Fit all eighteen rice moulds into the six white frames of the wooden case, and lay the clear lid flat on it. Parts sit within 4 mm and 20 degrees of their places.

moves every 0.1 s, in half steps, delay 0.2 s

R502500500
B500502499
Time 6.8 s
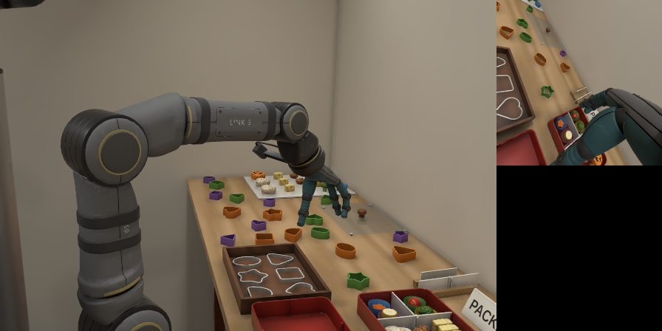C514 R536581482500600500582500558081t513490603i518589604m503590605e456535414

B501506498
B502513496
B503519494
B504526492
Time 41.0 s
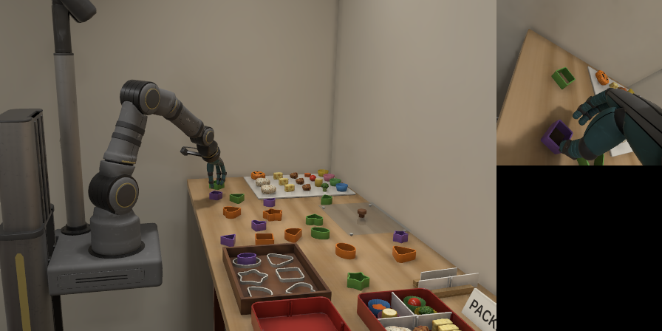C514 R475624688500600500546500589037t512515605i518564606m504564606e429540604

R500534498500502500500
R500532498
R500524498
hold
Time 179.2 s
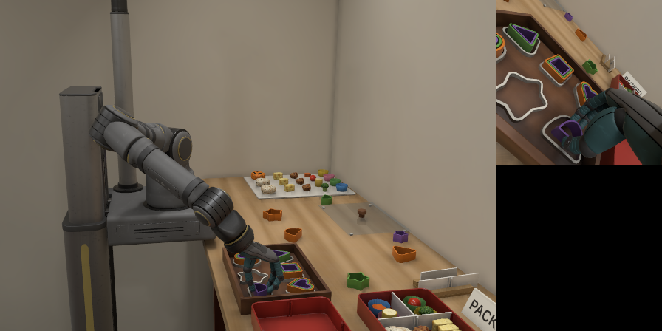C514 R509629506498600503599501517022t513520605i518555606m503555605e427551540

Rt500498500i500502500m500502500
Rt500498500i500503500m500503500
Rt500497500i500503500m500503500
Rt500495500i500507500m500507500
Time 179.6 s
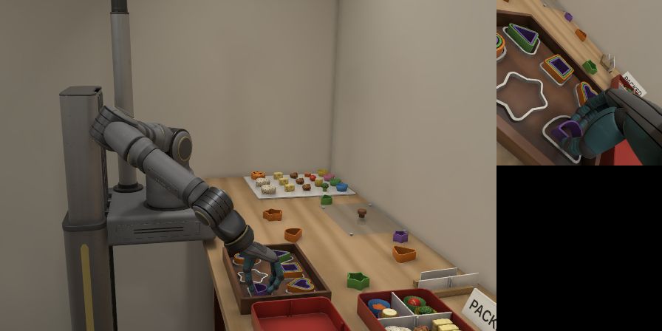C514 R509629506498600503599501517025t513519605i518556606m503556605e427551540

Rt500497500
Rt500499500
hold
hold
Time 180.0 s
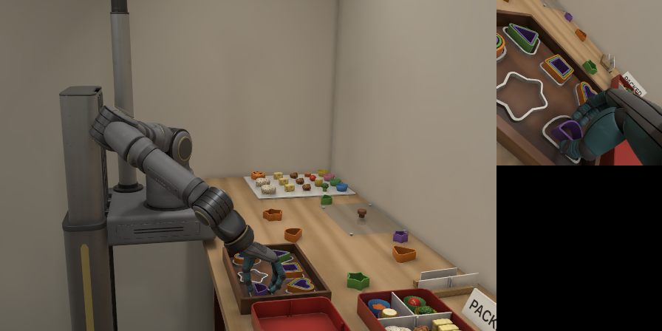C514 R509629506498600503599501517035t513515605i518563606m503562606e427551540

hold
R502494502
R502482502
R504462504i500499500
R508440506
R526430522500504500500
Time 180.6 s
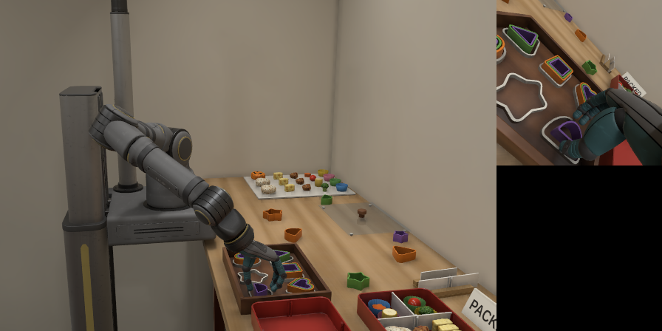C514 R509627506498600503599501517036t513515605i518564606m503564606e427549540

R551430545498508500500e516448520
R575446567498512500500
R587468579500514500500
R593486583500516500500
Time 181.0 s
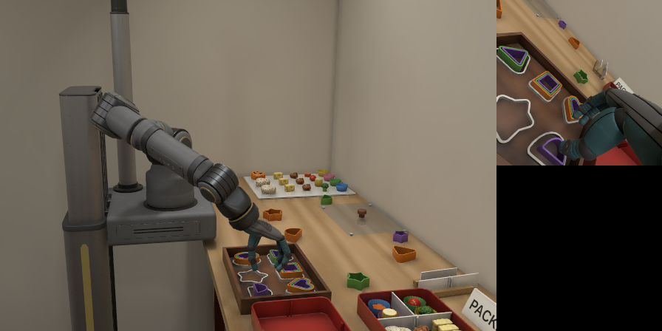C514 R515615511498600502599501514036t513515605i518563606m503564606e429540544

R595496583500516500500
R597500585498516500500
R597500585500514498500
R595500585500514498500
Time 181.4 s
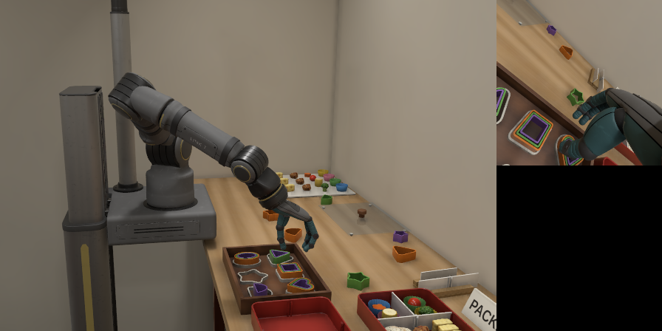C514 R530612524498600502600502505036t513515605i518563606m503564606e439532546

R595498583500516498500
R595500583498516500500
R595498583498516500500
R597498585498514500500
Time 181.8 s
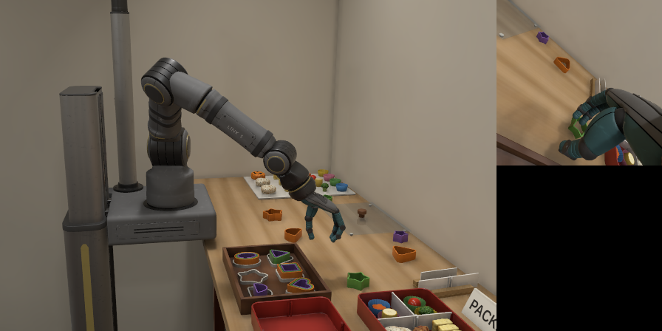C514 R550613542499600502600501494036t513515605i518563606m503564606e462523556

R595498587498514498500
R597498587498514498500
R595498587498516498500
R595498587498516500500e577522571
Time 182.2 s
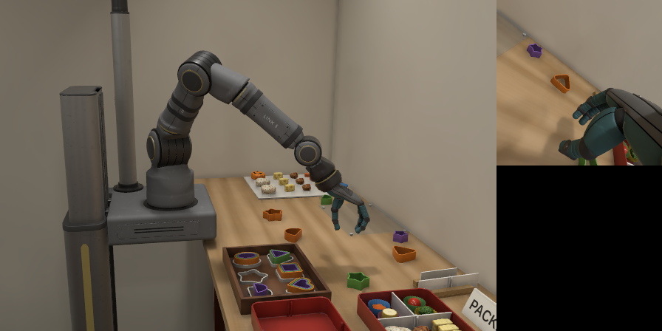C514 R567613557499600502599501484036t513515605i518563606m503564606e479522570

R595500587498516500500e571532567
R595500585498514500500
R595500585498514498500
R595506585498514498500
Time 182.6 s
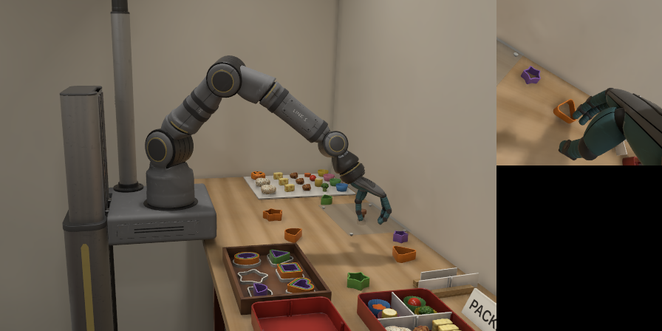C514 R585612572499600501597501474036t513515605i518563606m503564606e493527582

R593518583500516498500
R579534573500514500500
R559548555500510500500
R536552532
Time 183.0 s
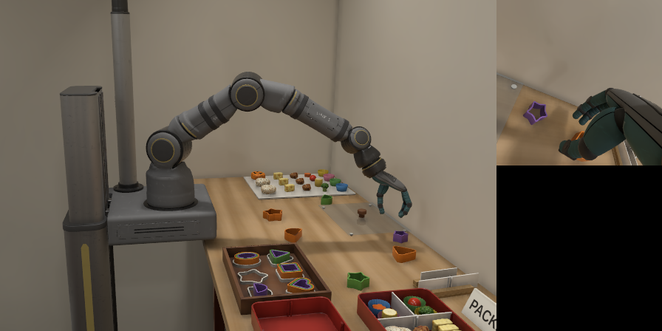C514 R603614587499600500594501465036t513515605i518563606m503564606e506541592

R518544514500502498500
R506528504
hold
hold
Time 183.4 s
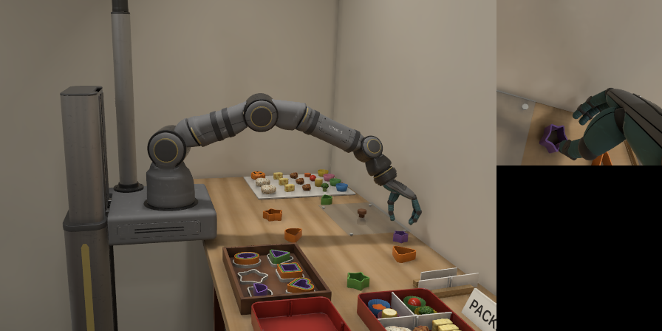C514 R609623593499600500593501462036t513515605i518563606m503564606e510550596

hold
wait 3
R498500498
hold
hold
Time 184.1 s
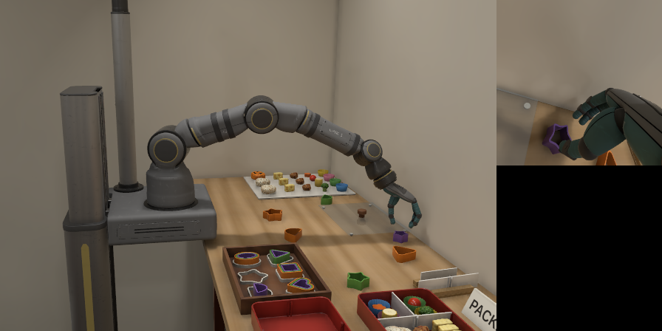C514 R609624593500600500593500462036t513515605i518563606m503564606e510550596

hold
R500508498t500498500i500502500m500502500
R498520498t500496500i500505500m500504500
R498530500500502500500
R498534500
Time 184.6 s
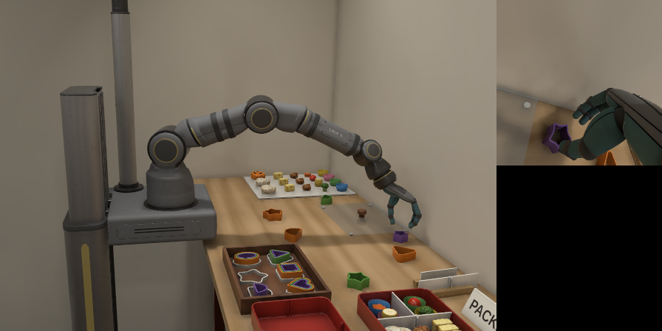C514 R609624593500600500593500462037t513515605i518563606m503564606e510550596

R500530500
R500524498t500499500
R500512500
hold
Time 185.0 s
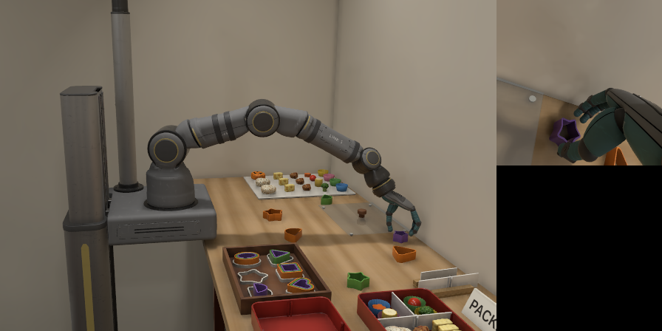C514 R609630593500600500592500461044t513511605i518568606m503568606e511553596

hold
hold
Rt500505500i500495500m500494500
hold
Rt500505500i500494500m500494500
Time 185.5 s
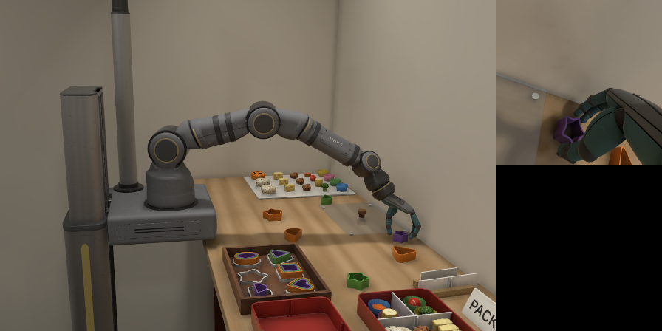C514 R609632593500600500592500461042t513512605i518567606m503566606e512554597

Rt500505500i500493500m500494500
Rt500504500i500493500m500494500
Rt500505500i500493500m500494500
Rt500503499i500497499m500499499
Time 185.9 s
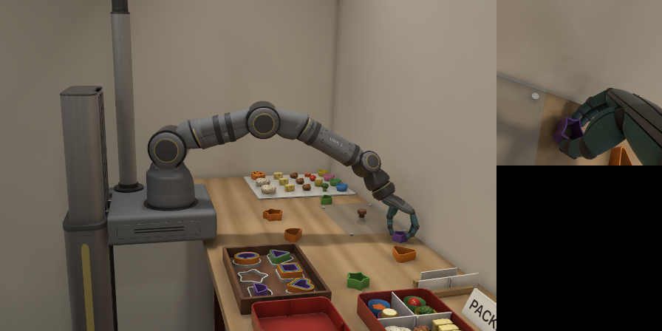C514 R609632593500600500592500461030t513517605i518559606m503559606e512554597

Rt501507499i499496499m500499499
Rt501508499
R500500498t501509499i499495499m501497500e500500516
Rt500506499i500496499e502502530
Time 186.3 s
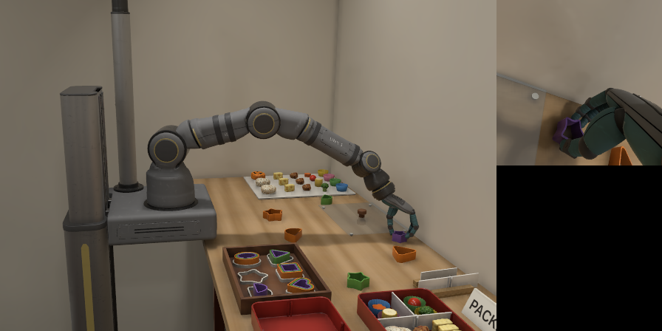C514 R609632593500600500592500461028t513517605i518558606m503558605e512554597

Rt500505499i500495499e500502538
Rm500497499e500504536
Rt500506499i500496499m500498499e498506534
Re498508532
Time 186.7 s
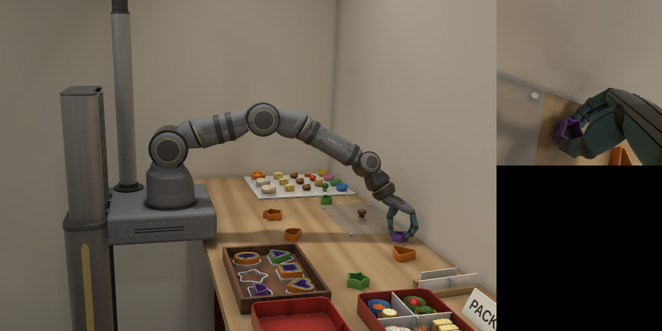C514 R609632593500600500592500461028t513517605i518558606m504558606e511554601

R500498500e500510530
R500488500e496500522
R500474500
R498452498
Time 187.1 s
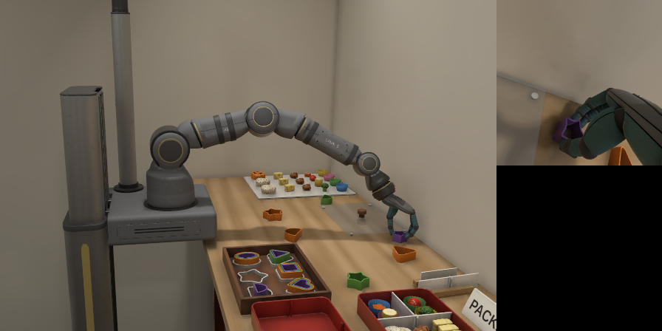C514 R609631593500600500592500461028t513517605i518557606m503558606e511555608

R490434492500498500500
R468424478500494500500
R444428461500490500500
R421448447500488500500
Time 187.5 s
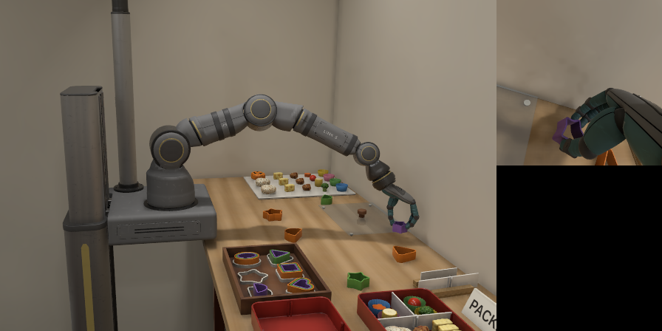C514 R608623592500600500593500462028t513517605i518557606m503558606e510551608

R407470441500486502500t500507499
R401488437500484502500t500508499i499496499
R399496435500484502500i499495499m500497499
R399500433500484500500
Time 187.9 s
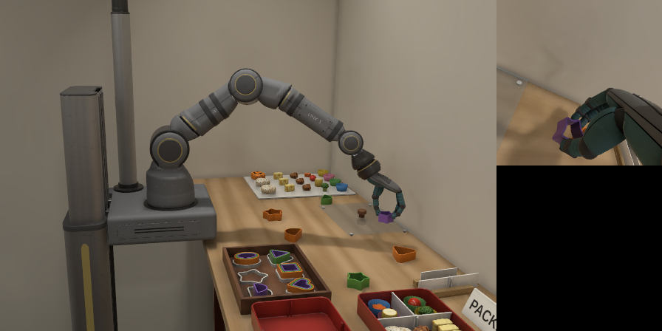C514 R593614583500600500595500469028t513517605i518557606m503558606e501533603

R399500435500484502500
R399500433500484502500
R401500433500484502500
R403500431502484502500
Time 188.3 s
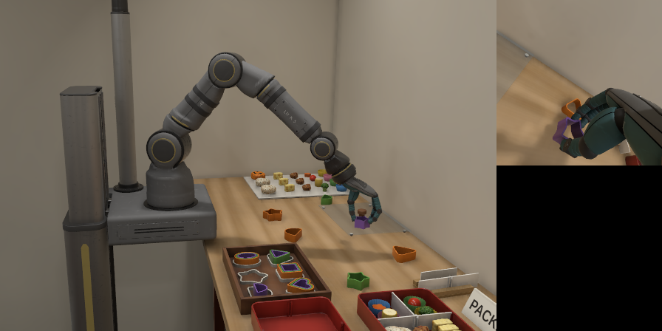C514 R572614570500600499598500481028t512517605i518557606m503558606e485519587

R405500429502484502500
R409500421502484500500
R413500417500484500500
R417498413500484500500
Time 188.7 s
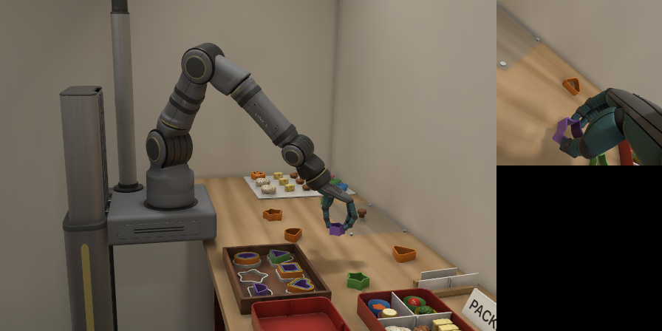C514 R556614559500600500599500490028t512517605i518557606m503558606e474516576

R417498413500484500500
R415498413500484500500
R411500417500486500500
R407500425500486500500
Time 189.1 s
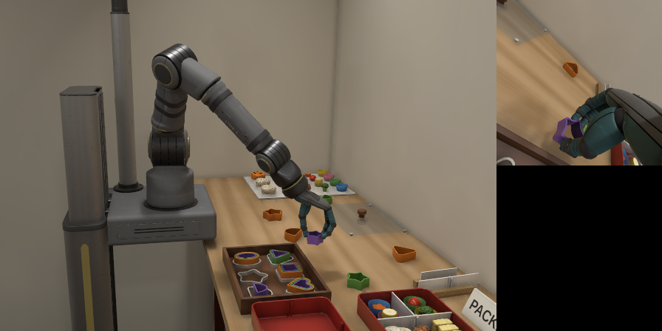C514 R540614543500600499600500500028t512517605i518557606m503558606e459518563

R401502435500486502500
R395506449502486502500
R392512463500486502500
R406524479500488500500
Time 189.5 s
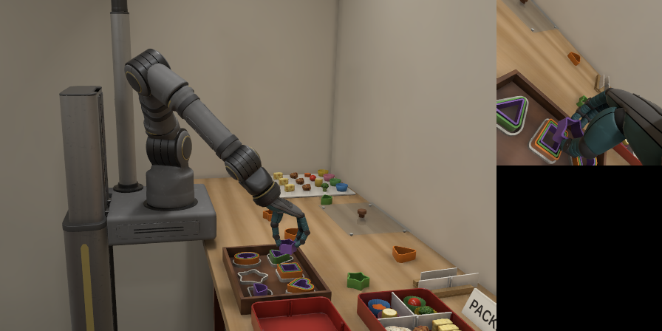C514 R522614530500600499600500510028t512517605i518557606m503558606e444521557

R428532491500490500500
R458534499
R480530502
R496520502
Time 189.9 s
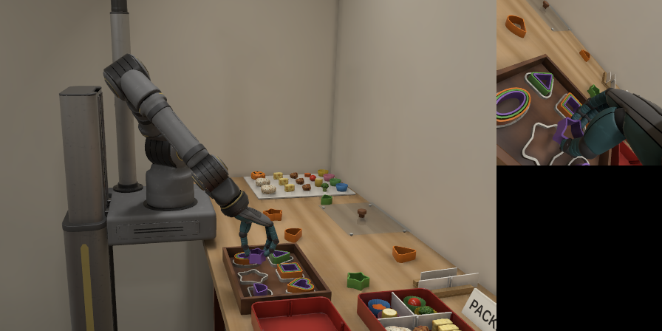C514 R505619526501600500598499517028t512517605i518557606m503558606e431525556

hold
hold
hold
hold
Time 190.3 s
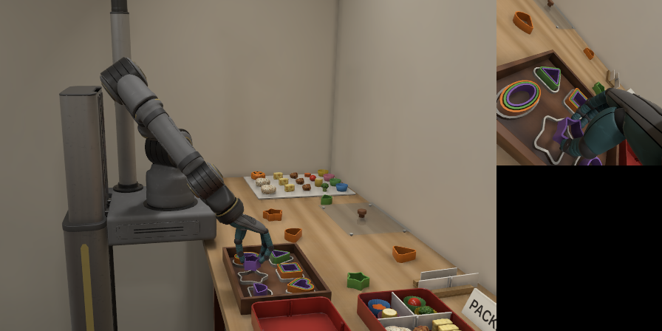C514 R504622527500600500598500518028t512517605i518557606m503558606e430526555

hold
hold
R504498502
hold
hold
R502500500
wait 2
R502510502500496502500
R502520502500492502500
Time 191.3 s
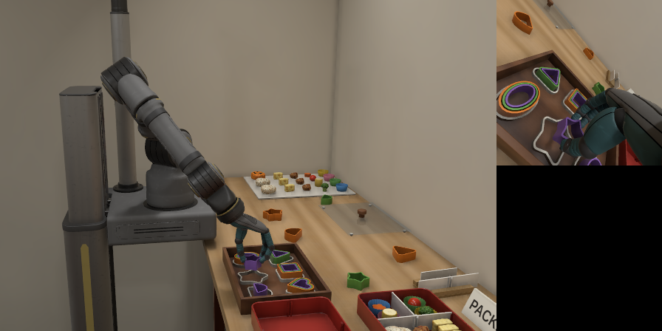C514 R505622527500600500598500517028t512517605i518557606m503558606e431526555

R504530502498490502500
R502532502
R502528502
R502520500500498500500
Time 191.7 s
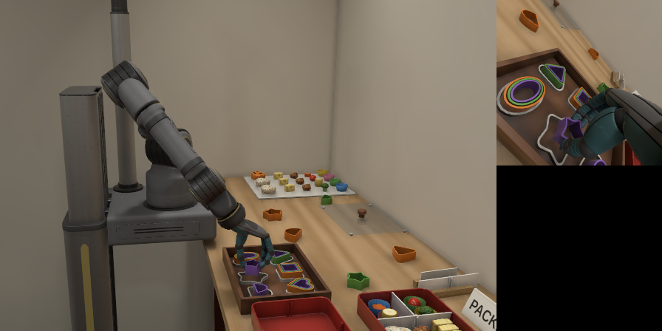C514 R505625527499600499598501522028t512517605i518557606m503558606e431527553

R502512500
R502508500
hold
hold
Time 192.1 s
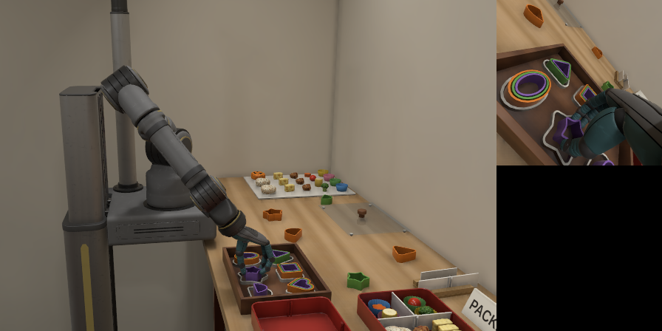C514 R505629527500600499597501523028t512517605i518557606m503558606e432530550

hold
Rt501504500i500498500m500499500
Rt500501500i500499500m500499500
Rt500499500i500501500m500501500
Rt500498500i500502500m500502500
Rt500498500i500503500m500503500
Rt500497500i500503500m500503500
Rt500496500i500507500m500507500
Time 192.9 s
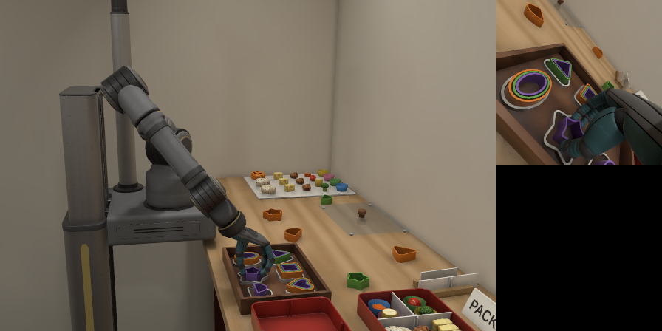C514 R505629527499600499597501523031t512515605i518559606m503559606e432530550

Rt500498499i500505499
Rm500504499
hold
R502494500
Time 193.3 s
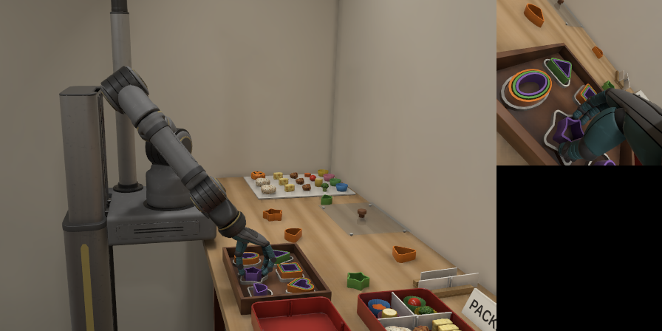C514 R505629527499600499597501523041t512512605i518565605m503566606e432530550

R502484500
R506468500500502500500m501500500
R514452498
R538446498500508500500
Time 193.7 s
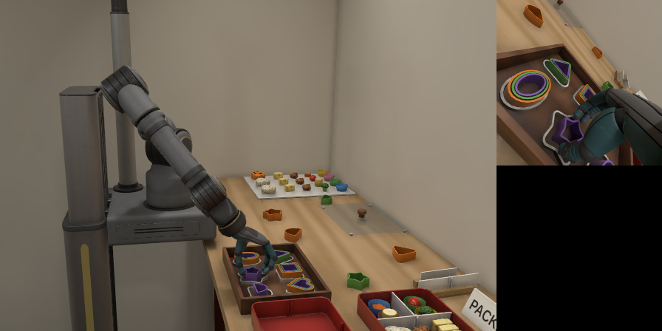C514 R505628527499600499597501523041t512512604i518566605m503566605e432529552

R570452497500514500500
R598468499500520500500
R612482499500522500500
R614492499500524500500
